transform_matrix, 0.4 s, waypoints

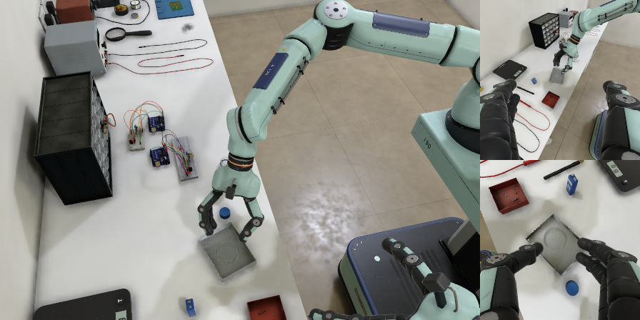R 760 -81 74, 27 41 -87, 86 -51 2, 62, tips 0 -43 176, 15 41 178, -15 42 178. L 597 206 338, 41 -72 -57, -86 -51 3, 152, tips 0 92 177, 15 -91 178, -15 -91 178. Camera 840 404 962, -14 -61 -78, -97 23 0
right matrix: 0.435 0.859 0.271 0.760 0.753 -0.512 0.413 -0.081 0.494 0.025 -0.869 0.074; gripper: 0.062; thumb: 0.000 -0.043 0.176; index: 0.015 0.041 0.178; middle: -0.015 0.042 0.178
left matrix: 0.313 -0.859 0.406 0.597 -0.473 -0.512 -0.717 0.206 0.824 0.032 -0.566 0.338; gripper: 0.152; thumb: 0.000 0.092 0.177; index: 0.015 -0.091 0.178; middle: -0.015 -0.091 0.178

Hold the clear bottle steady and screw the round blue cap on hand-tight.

right matrix: 0.216 0.976 0.036 0.751 0.966 -0.219 0.140 -0.145 0.145 0.005 -0.989 0.075; gripper: 0.061
